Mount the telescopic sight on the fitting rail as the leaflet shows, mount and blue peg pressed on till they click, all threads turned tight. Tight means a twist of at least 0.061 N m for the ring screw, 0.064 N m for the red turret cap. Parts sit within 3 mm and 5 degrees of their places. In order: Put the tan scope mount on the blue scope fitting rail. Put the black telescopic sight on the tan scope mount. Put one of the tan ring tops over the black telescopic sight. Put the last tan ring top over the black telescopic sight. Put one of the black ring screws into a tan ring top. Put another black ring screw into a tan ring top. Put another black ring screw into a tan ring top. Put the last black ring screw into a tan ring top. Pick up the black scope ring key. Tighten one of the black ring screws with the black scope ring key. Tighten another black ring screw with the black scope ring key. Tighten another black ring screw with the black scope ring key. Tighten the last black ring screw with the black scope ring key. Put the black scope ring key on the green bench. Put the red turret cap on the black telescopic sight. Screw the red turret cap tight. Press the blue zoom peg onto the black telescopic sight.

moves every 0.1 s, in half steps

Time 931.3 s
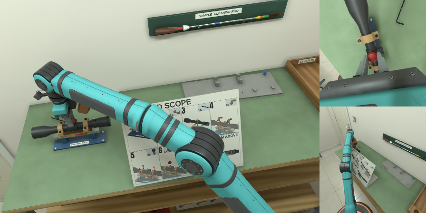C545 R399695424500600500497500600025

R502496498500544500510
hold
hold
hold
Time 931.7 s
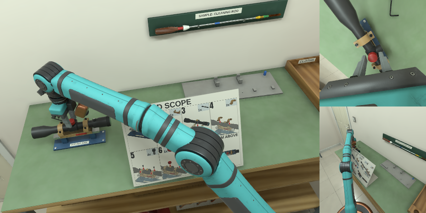C545 R399695424500600500516500599035

R504496497500496500500
R504496497500468500500
R504496499500434500500
R502496500500398500500
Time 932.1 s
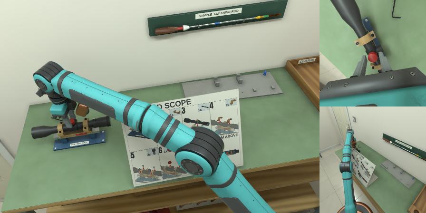C545 R399695424500600500503500600035

R502496500500374500500
R502496498500360500500
R503496497500352500500
R502496496500350500500
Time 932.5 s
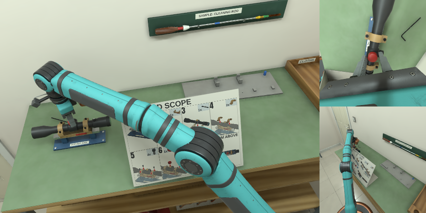C545 R399695424500600500436500577035

R503498497502348501500
R502498499501348502500
R504496498501350502500
R504496499500350500500
